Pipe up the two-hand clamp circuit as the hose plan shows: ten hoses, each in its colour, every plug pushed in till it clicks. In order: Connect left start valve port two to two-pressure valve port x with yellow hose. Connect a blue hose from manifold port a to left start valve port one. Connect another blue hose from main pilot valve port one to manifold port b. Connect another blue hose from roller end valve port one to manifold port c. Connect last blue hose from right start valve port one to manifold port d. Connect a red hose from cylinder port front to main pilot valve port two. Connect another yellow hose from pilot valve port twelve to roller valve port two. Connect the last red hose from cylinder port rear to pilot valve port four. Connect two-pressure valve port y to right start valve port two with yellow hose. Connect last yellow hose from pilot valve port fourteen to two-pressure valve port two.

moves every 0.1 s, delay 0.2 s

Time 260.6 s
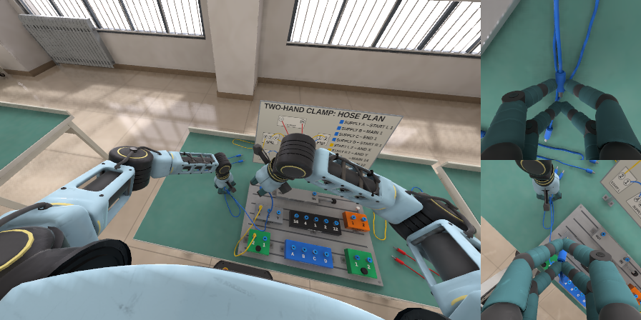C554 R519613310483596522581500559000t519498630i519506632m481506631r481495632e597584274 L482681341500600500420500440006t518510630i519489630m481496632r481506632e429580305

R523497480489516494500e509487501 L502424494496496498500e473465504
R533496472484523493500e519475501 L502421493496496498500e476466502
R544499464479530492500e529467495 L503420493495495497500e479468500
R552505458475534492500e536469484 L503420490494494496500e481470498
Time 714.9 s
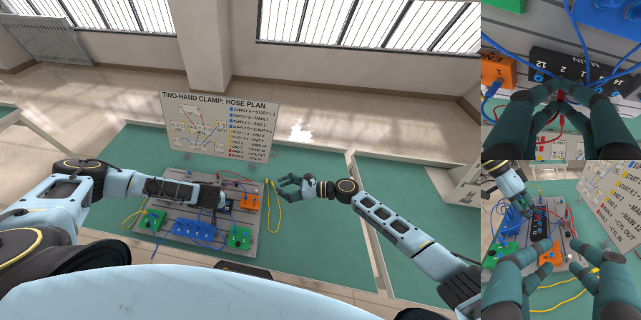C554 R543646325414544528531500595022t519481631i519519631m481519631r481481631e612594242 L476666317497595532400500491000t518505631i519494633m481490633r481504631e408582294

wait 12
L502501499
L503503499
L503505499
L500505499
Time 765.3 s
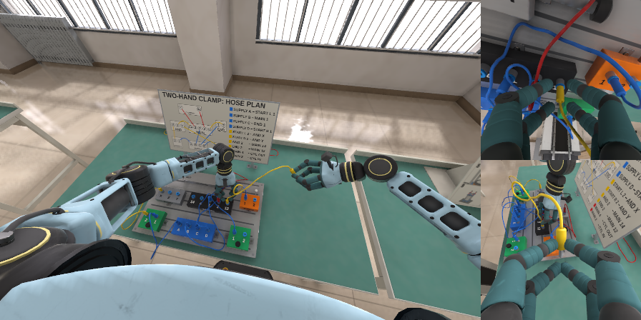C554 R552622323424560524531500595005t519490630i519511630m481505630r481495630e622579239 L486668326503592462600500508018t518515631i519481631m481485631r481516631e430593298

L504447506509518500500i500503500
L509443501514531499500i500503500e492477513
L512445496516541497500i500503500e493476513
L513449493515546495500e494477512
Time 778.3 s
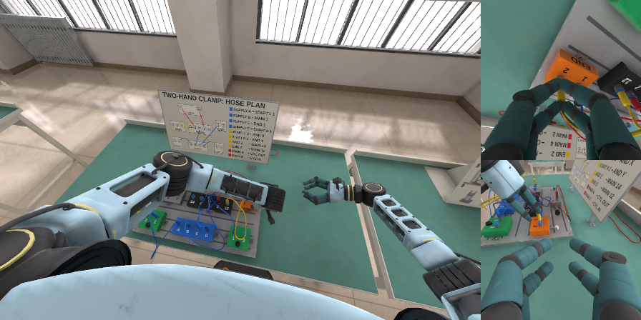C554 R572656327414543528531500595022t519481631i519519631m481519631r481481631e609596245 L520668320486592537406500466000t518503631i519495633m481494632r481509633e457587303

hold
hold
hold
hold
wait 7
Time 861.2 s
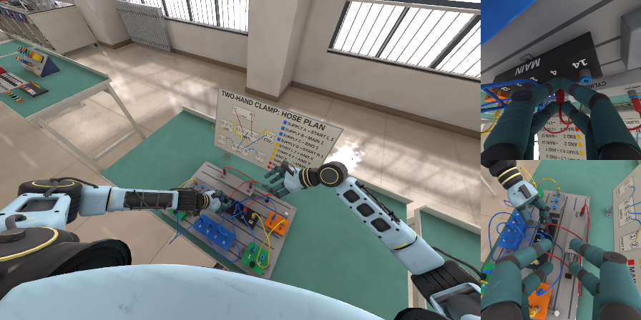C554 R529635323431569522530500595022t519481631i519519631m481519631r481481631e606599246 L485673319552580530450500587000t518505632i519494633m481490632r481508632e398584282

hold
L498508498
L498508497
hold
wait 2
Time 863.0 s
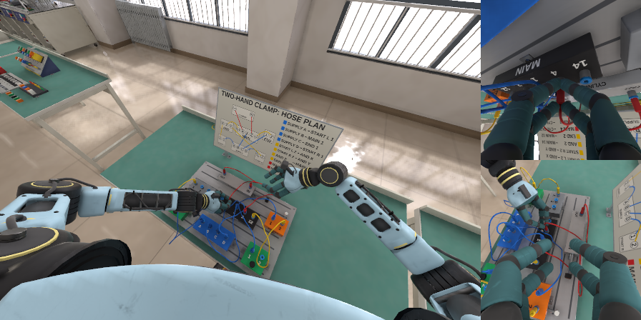C554 R529635323431569522530500595022t519481631i519519631m481519631r481481631e606599246 L484673319552580530450500587000t518505632i519494633m481491632r481508632e397584282

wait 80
L499505498
L499502498
L499499498
L499497498i500512494
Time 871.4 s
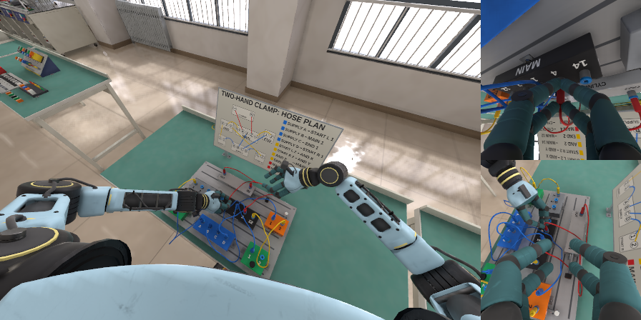C554 R529635323431569522530500595022t519481631i519519631m481519631r481481631e606599246 L484673318552580530450500586000t518505632i519494633m481491632r481508632e397584282

Lt500497498i500507496m500508497r500492497
Lt500504499i500498498m500500499r500501498
Lt500509499i500491498m500495499r500506498
Lt500508500i500491499m500494499r500507499
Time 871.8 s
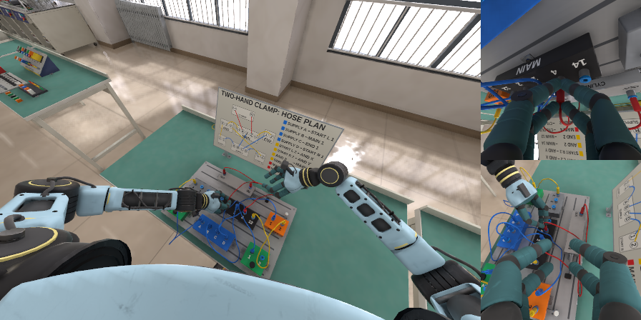C554 R529634323431569522530500595022t519481631i519519631m481519631r481481631e606599245 L484672318551581530450500586000t518507631i519494632m481491632r481508632e397583281

Lr500507500
Lr500503500
hold
L500498499
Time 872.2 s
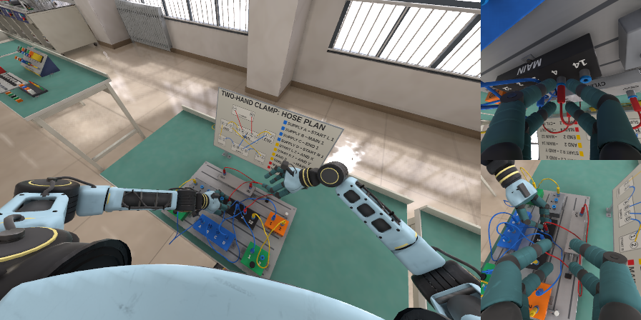C554 R529635323431569522530500595022t519481631i519519631m481519631r481481631e606599245 L484672318551581529450500586013t518514631i519485631m481485631r481515631e397583282

L498491498
L495481496t500506500i500494500m500494500r500506500
L492470495t500518500i500482500m500483500r500518500
L491463494t500518500i500482500m500482500r500518500
L493463495
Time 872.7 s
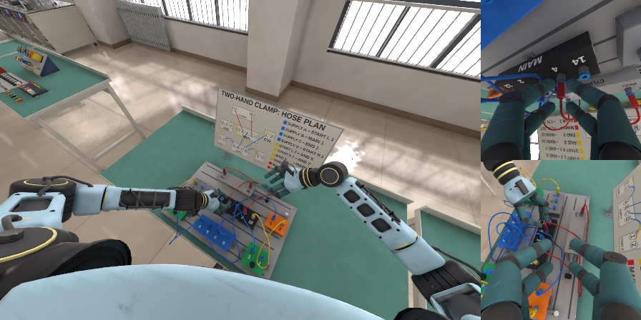C554 R529635323431569522530500595022t519481631i519519631m481519631r481481631e606599245 L483668317551581530450500586019t518518631i519483631m481482631r481517631e394580280

L495468496
L497471498
L498473499
L498474501
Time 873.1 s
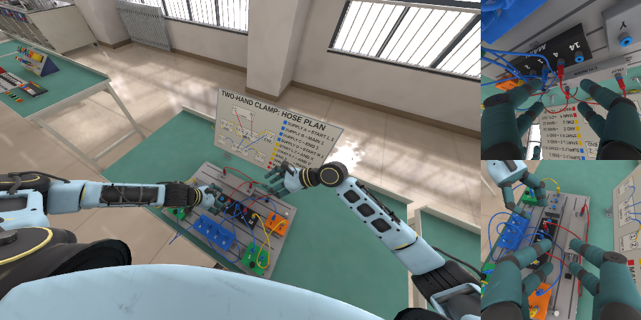C554 R529635323431569522530500595022t519481631i519519631m481519631r481481631e606599245 L480655316551581530450500586050t518533631i519467631m481467631r481533631e389572278

L496474504
L492475510
L487476518
L479478533
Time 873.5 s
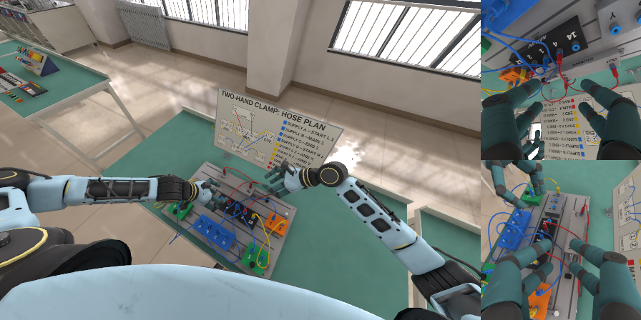C554 R529635323431569522530500595022t519481631i519519631m481519631r481481631e606599245 L479646317551581530450500586051t518533631i519466631m481466631r481534631e386567277

L472480546
L469482552
L469483551
L475487541
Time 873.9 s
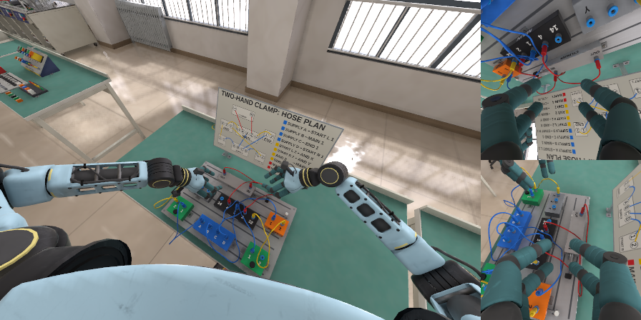C554 R529635323431569522530500595022t519481631i519519631m481519631r481481631e606599245 L471638330551581529450500587051t518534631i519466631m481466631r481534631e384561276

L482490529
L491494515
L497497505
L500499500
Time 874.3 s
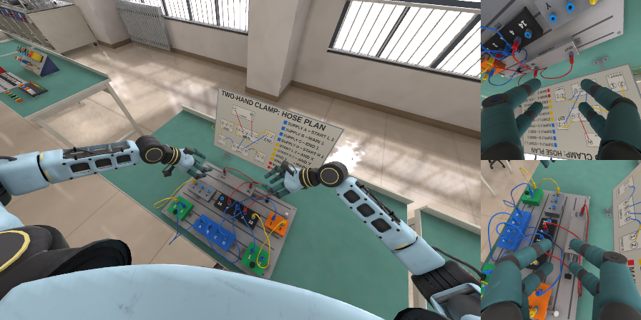C554 R529635323431569522530500595022t519481631i519519631m481519631r481481631e606599245 L462634344551581529450501587051t518534631i519466631m481466631r481534631e385560276

hold
hold
B501502499
B502507497
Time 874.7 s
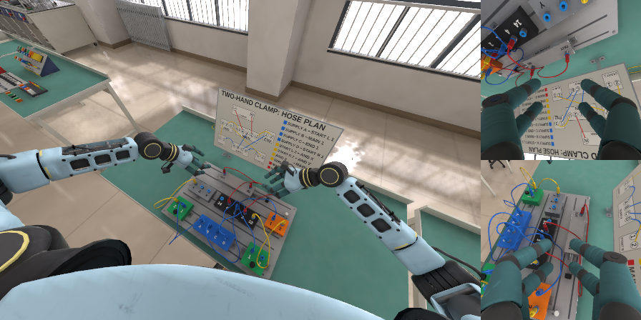C554 R529635323431569522530500595022t519481631i519519631m481519631r481481631e606599245 L461633345551581529450500586051t518534631i519466631m481466631r481534631e385560277

B504514494
B507521491
B510528488
B512535485
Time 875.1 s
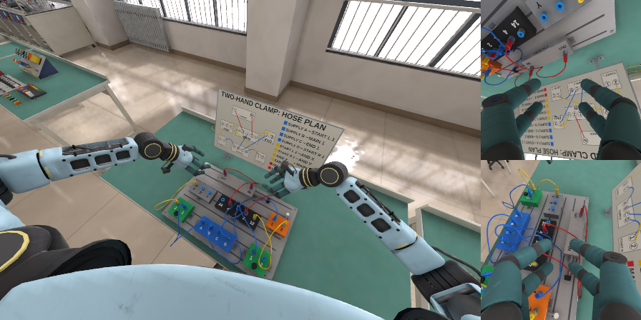C554 R529635323431569522530500595022t519481631i519519631m481519631r481481631e606599246 L461633345551581530450500586051t518534631i519466631m481466631r481534631e385560276

B514542482
B516547480
B518551478
B519555476
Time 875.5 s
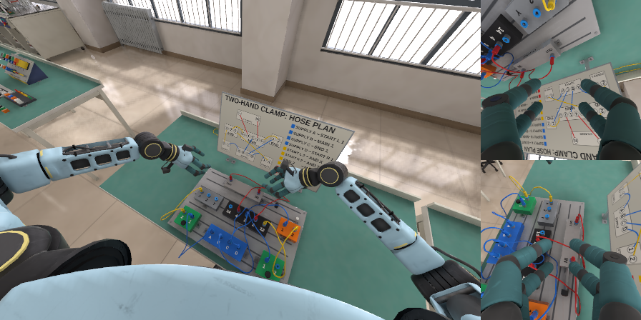C554 R529635323431569522530500595022t519481631i519519631m481519631r481481631e605599245 L461633345551581529450500586051t518534631i519466631m481466631r481534631e384560277

B520558474
B521560474
B522562473
B522563473
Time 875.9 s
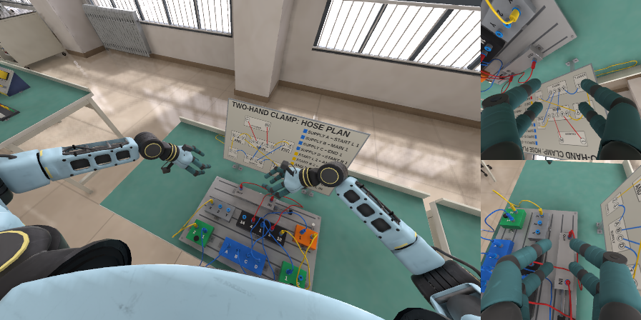C554 R529635323431569522530500595022t519481631i519519631m481519631r481481631e606599245 L462633345551581529450500586051t518534631i519466631m481466631r481534631e385560277

B522562473
B521561474
B520558475
B519555476
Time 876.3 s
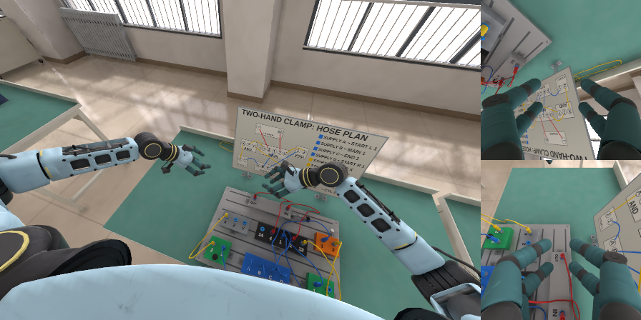C554 R529635323431569522530500595022t519481631i519519631m481519631r481481631e606599245 L462633345551581529450500586051t518534631i519466631m481466631r481534631e385560277

B518552477
B516547479
B514542482
B512536485
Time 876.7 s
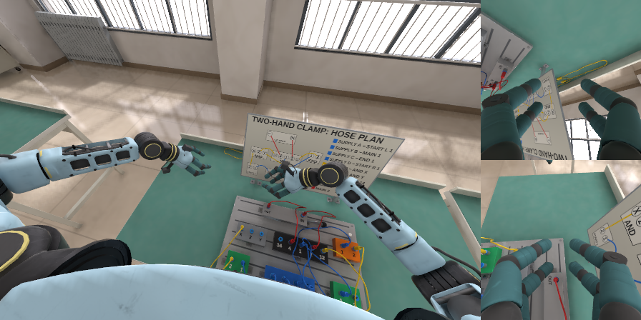C554 R529635323431569522530500595022t519481631i519519631m481519631r481481631e609599244 L462634344551581529450500586051t518534631i519466631m481466631r481534631e387560275

B510529488
B508522490
B505515493
B502508497
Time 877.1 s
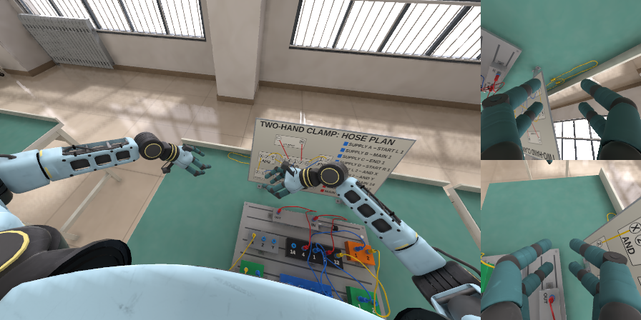C554 R530635322431569522530500595022t519481631i519519631m481519631r481481631e608599244 L462633344551581529450500586051t518534631i519466631m481466631r481534631e386560276

hold
hold
hold
hold
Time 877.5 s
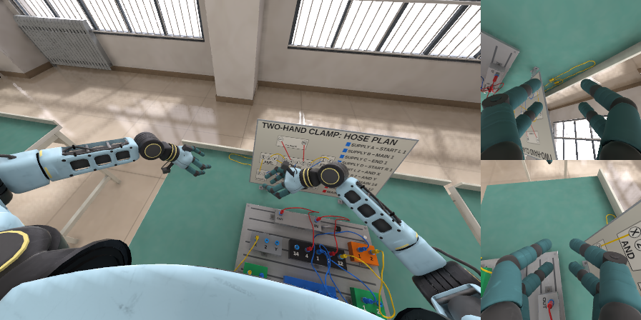C554 R529635323431569522530500595022t519481631i519519631m481519631r481481631e606599245 L462633344551581529450500587051t518534631i519466631m481466631r481534631e385560277

hold
L501500498499495501500
L504499497498489503500
L507498495497480505500
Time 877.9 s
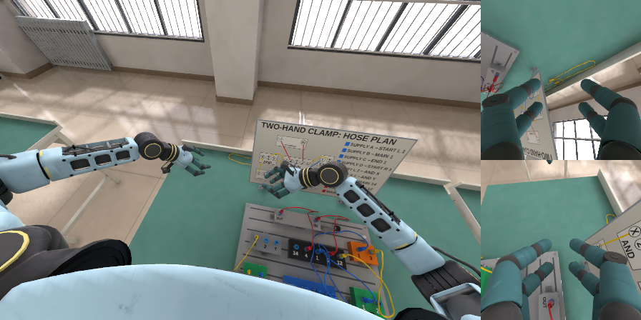C554 R529635323431569521530500595022t519481631i519519631m481519631r481481631e606599245 L462634344550581530449500586051t518534631i519466631m481466631r481534631e385560277

L510497494495473506500
L513496495493465507500
L516496496492459507500
L517496497490455507500
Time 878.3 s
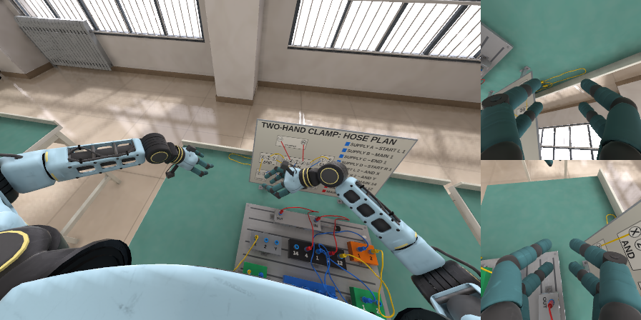C554 R529635323431569522530500595022t519481631i519519631m481519631r481481631e606599245 L464633343534586537425501566051t518534631i519466631m481466631r481534631e387561280

L518497498489454506500
L518496498488455504500
L518496499488455502500e540512534
L518497499487455500500
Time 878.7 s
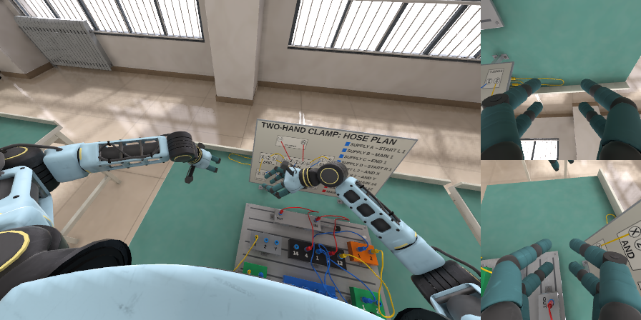C554 R529635323431569522530500595022t519481631i519519631m481519631r481481631e606599245 L470632343507593536401501516051t518534631i519466631m481466631r481534631e397567292

L517497501487455499500
L517497503486455496500
L516496504487456494500
L515496505487456492500
